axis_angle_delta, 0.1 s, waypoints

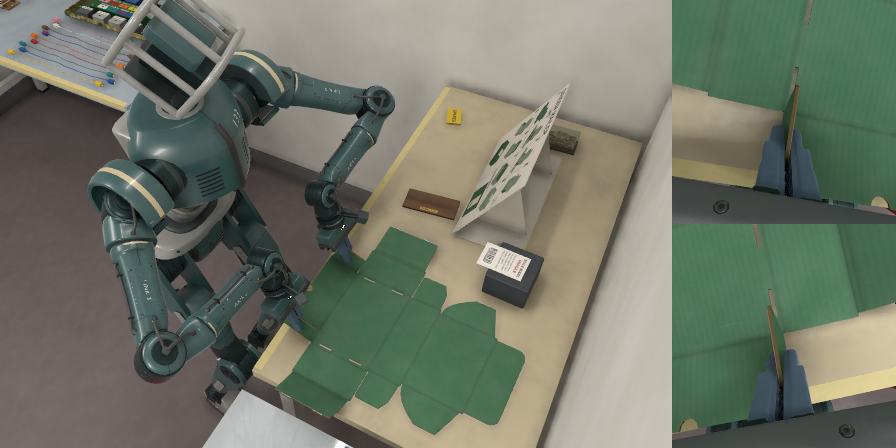R 366 -121 61, 34 0 -94, 0 -100 0, 2. L 367 109 60, 34 0 -94, 0 -100 0, 2. Base. Camera 879 -731 1361, -35 54 -77, 86 51 -4

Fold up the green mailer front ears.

right position: 1.0 0.1 0.2; rotation: -0.02 1.00 0.00 14.4; gripper: 0.0
left position: 1.0 0.1 0.4; rotation: 0.02 1.00 0.00 14.6; gripper: 0.0
base: -0.1 0.0 0.0
